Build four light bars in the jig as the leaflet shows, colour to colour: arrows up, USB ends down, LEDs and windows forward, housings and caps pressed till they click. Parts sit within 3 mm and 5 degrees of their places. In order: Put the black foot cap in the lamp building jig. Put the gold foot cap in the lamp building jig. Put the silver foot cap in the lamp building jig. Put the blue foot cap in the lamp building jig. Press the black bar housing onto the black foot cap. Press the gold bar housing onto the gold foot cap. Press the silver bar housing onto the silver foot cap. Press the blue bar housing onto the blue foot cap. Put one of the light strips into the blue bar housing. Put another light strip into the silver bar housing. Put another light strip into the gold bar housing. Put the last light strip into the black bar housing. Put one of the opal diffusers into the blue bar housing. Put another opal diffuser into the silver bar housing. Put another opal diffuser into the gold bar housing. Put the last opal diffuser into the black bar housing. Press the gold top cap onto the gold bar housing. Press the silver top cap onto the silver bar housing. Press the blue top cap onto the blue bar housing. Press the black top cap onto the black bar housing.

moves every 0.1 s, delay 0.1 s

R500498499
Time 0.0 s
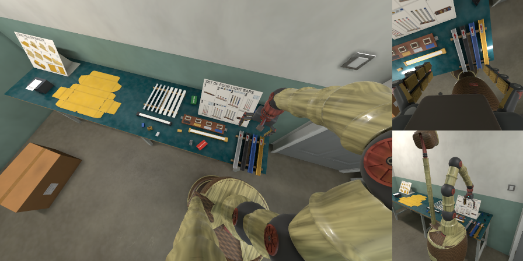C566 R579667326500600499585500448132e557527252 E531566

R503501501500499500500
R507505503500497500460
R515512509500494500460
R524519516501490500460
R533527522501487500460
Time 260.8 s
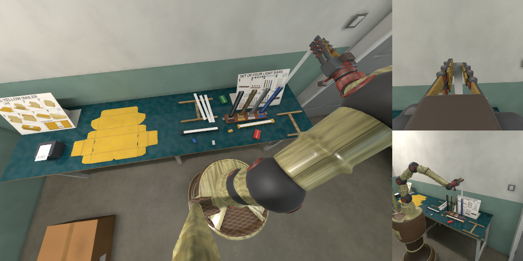C564 R641590406486496599599500514023e578540282 E491564

R500499495
R500499496
R499500497
R499502499
R499502499
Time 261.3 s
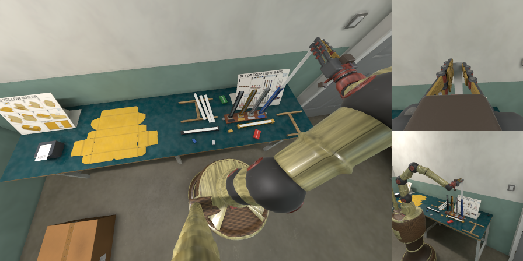C564 R641591405486496599599500514023e578540282 E491564

hold
hold
R498498498
hold
R499499499
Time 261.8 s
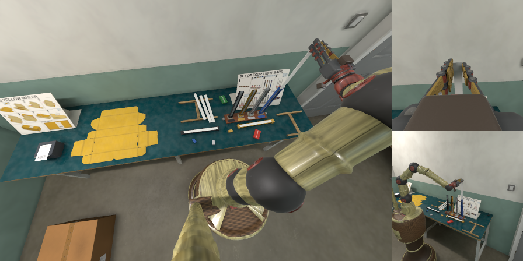C564 R641592405486496599599500514023e578541282 E491564

R499501499
R499506499
R499514499
R499522499
R499530499
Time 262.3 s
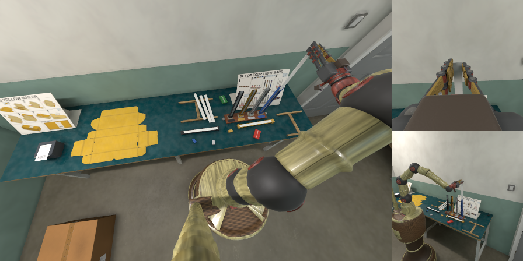C564 R641597405486496599599500514023e580542283 E491564

R499536499
R499540499
R499543498
R499543498
R499543498
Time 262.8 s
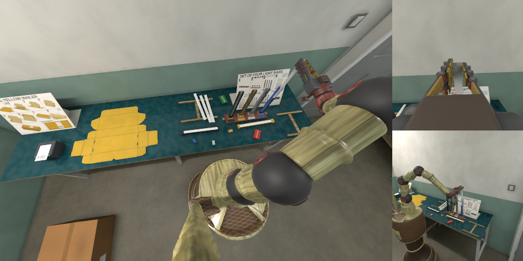C564 R641618405486496599599500514023e587550289 E491564

R499543498
R499543498
R499542498501501500500
R499541498
R498537498500501500500
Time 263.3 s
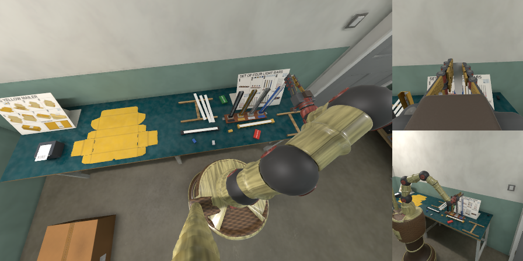C564 R641642405486495599599500514024e597562296 E491564

R498531498
R499520498500499500500
R499511498500498500500
R499504498
hold
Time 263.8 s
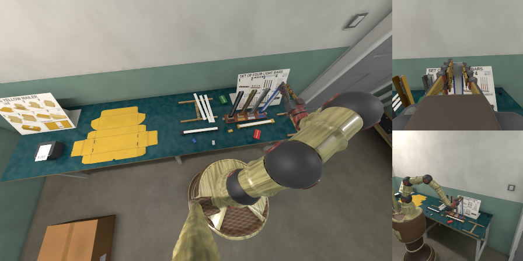C564 R640656404485495599599500515023e603572300 E491564

hold
R499498499
hold
hold
R500498500
hold
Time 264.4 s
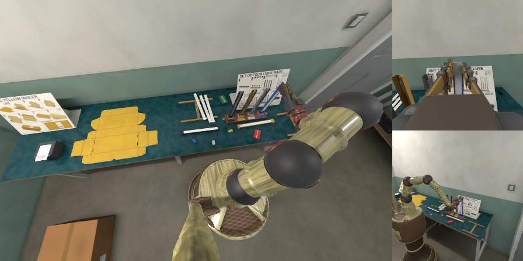C564 R640656404485495599599500515023e603572301 E491564

hold
R499498498
R499498498500500500513
hold
hold
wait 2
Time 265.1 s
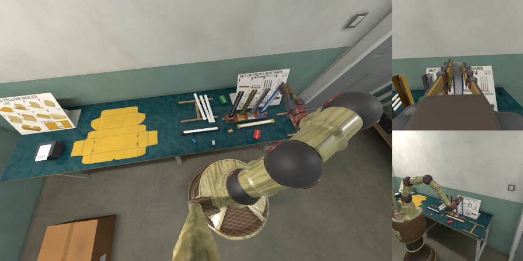C564 R641656404485495599599500515023e603572301 E491564

hold
hold
hold
hold
hold
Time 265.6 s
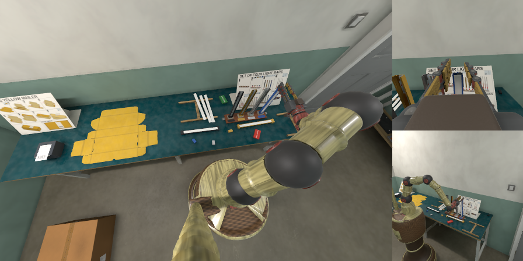C564 R641656404485495599599500515037e603572301 E491564

hold
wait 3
R499496495
R499492492
R495485486
R489479481501499500493
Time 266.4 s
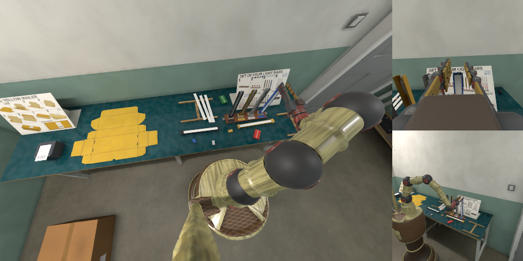C564 R640655403485495599599500515037e603571299 E491564

R479471480
R469466483500498500500
R462464490499499502500
R460467498497501505500
R466474507494506508500
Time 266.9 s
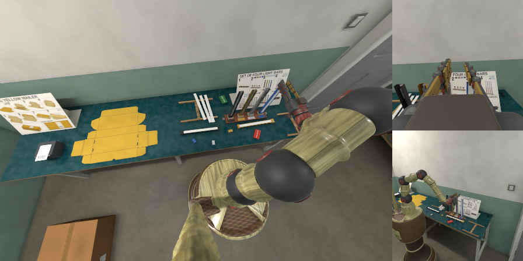C564 R628640395484495599599502516033e591557291 E491564

R472481514492511510500
R473490521489514511500
R470497526486514510500
R462505529484512508500
R455511530483509505500
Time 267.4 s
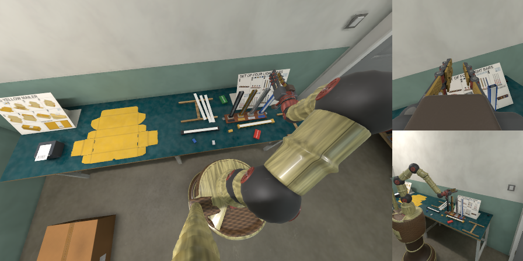C564 R611633406506515599597521491030e564541285 E491564

R451517531483504502500
R449521531483500500500
R449525530483497498500
R449527528483495497500
R451529527483494497500
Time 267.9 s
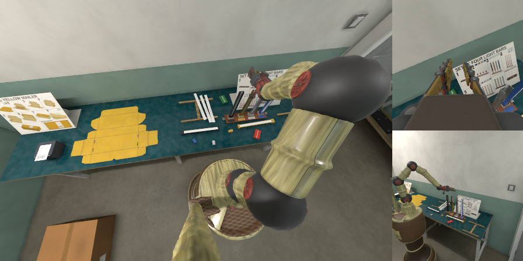C564 R585645423510545589597517481030e555540292 E491564

R452531527483493496500
R455533526482493496500
R458535524482493495500
R467530520485494495500
R475525515488495496500
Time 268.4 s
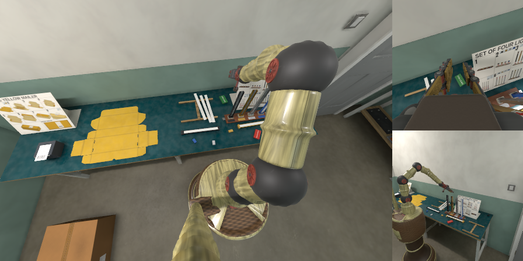C564 R563661436506569572599505487030e551544307 E491564

R480521512490496497500
R479524512489496497500
R474533515484494495500
R468543519480493494500
R465549518477492495500
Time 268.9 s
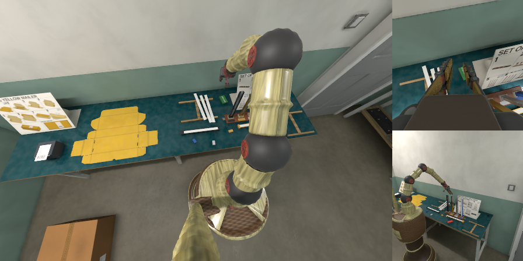C564 R551676444506584554600495496030e546550327 E491564

R465550514477491497500
R466549509479492500500
R467548505481493503500
R471548505485494504500
R475549507489496504500
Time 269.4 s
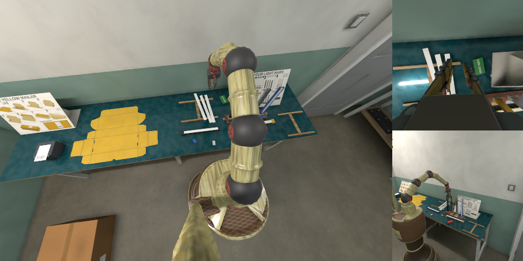C564 R532704451504599516599493514030e537577351 E491564

R483544507493498503500
R491536507
R497523505501499502500
R499512501501498501500
R501503500
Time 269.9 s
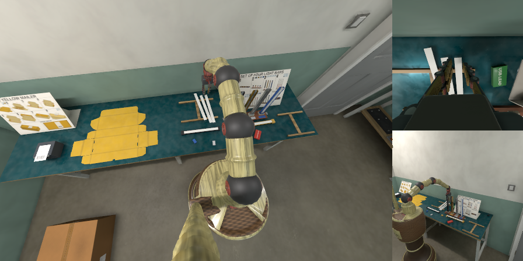C564 R524726454500600503598500519030e534601361 E491564

hold
hold
hold
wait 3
R502498499
hold
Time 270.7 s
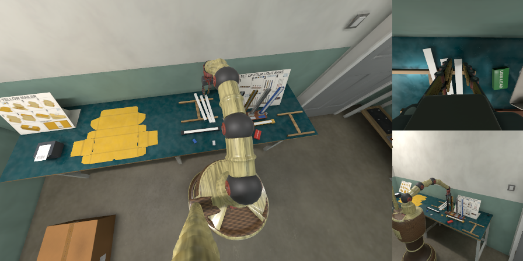C564 R524727455499600504598500520030e534603362 E491564

R502498499
hold
hold
R501500499
R501502499
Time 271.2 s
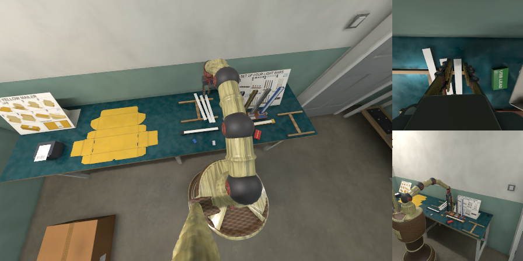C564 R524727455499600504598500520030e534603362 E491564

R501507499500499500500
R501511499
R501513499
R501513499
R501509498
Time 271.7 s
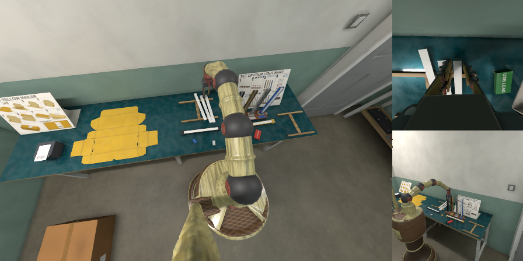C564 R524733455499600504598500521030e534607363 E491564

R501505498501500501500
R500501499
hold
hold
R501498499500500500485
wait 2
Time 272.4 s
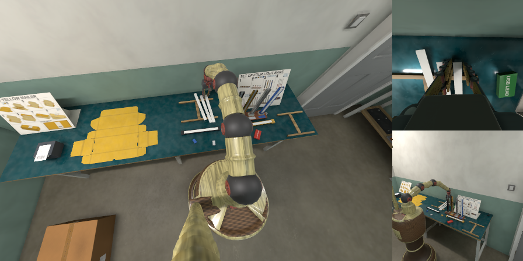C564 R524736455499600504598500521030e535609363 E491564

hold
hold
hold
hold
hold
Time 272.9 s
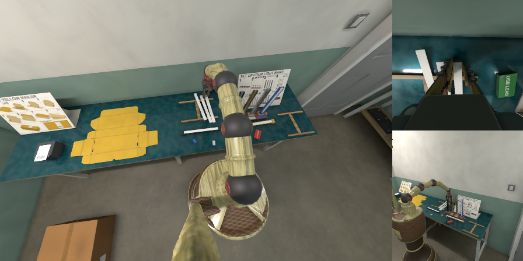C564 R524736455499600504598500521024e535609363 E491564

hold
hold
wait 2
R501495498
R501489498
R503479496500500499500
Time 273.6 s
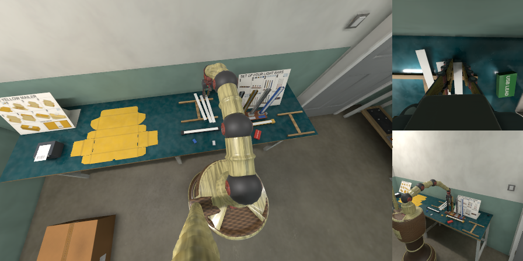C564 R524735455499600504598500521024e535608363 E491564

R506469494501500498500
R512458495503501497500
R518450496506503495500
R525445502510504494500
R529444506513505493500
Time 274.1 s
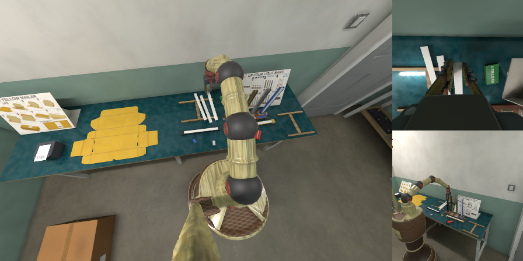C564 R529718453503599510598495519024e536591357 E491564

R528442510515506494500
R525441512517506495500
R522438510518506498500
R519437507518506500500
R517435503517506502500
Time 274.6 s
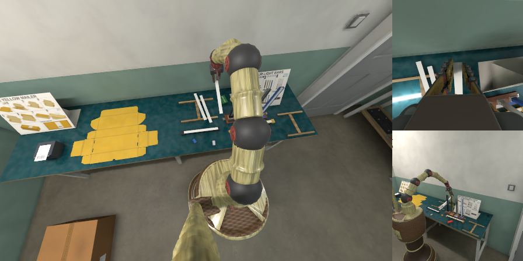C564 R543688459514592537598483505024e539567343 E491564

R516436500516505504500
R516436498517504506500
R516437495516504506500
R518436492515504506500
R519437490515503507500
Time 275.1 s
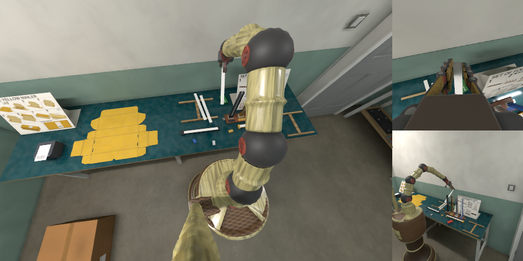C564 R552650459512575565599492491024e545545320 E491564

R522439487515503507500
R524441485515503506500
R526442483514503506500
R529444481514504506500e508474472
R533447480513504505500
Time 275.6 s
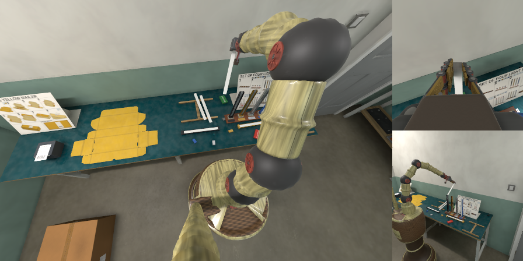C564 R563622453508557582599507485024e549534303 E491564

R537448479514503504500
R539454476513503503500
R541453475513504503500
R542456473513504502500
R544459471513504501500
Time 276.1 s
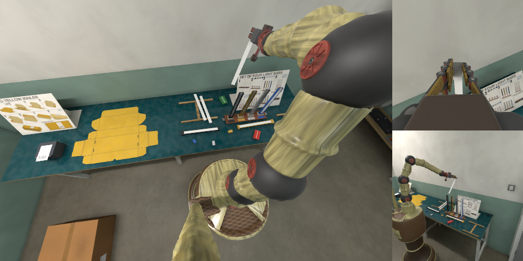C564 R582598442510535593597518482024e552526286 E491564

R546463470513503500500
R547467469513503500500
R547471466513502498500
R546476463512500496500
R541485461511497494500
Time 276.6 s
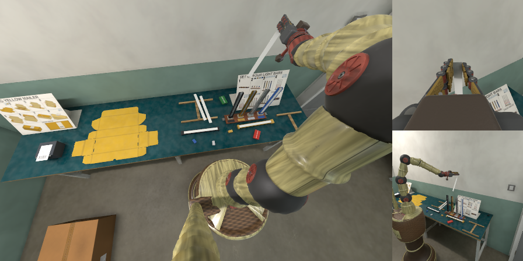C564 R606579426514512598596523483024e553524274 E491564

R535495460510493491500
R522509463508488489500
R509520468505486488500
R499526476503487489500
R493525484501489492500
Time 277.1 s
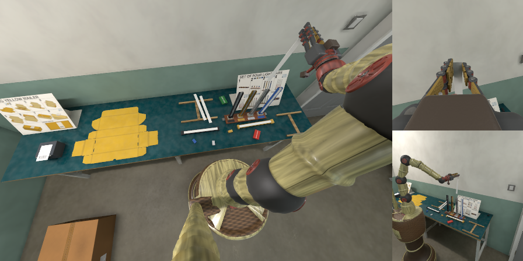C564 R621580406499496600600509502024e561525275 E491564

R492519492500492495500
R494511496500494497500
R497504498
hold
hold
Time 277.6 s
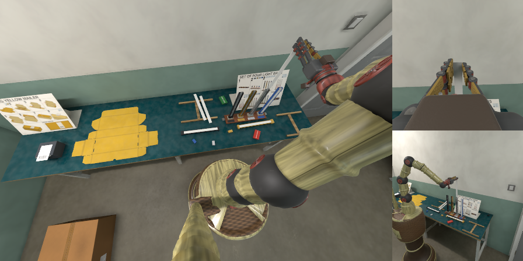C564 R619589402485495599599500515024e568528278 E491564

hold
hold
hold
R497499499
hold
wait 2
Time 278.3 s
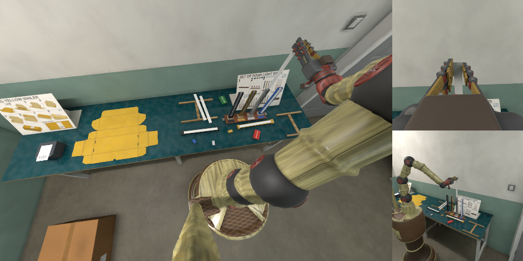C564 R619589402485495599599500515024e568528278 E491564

hold
R499499498
R499501498
R499503497
R500503497
R500503498
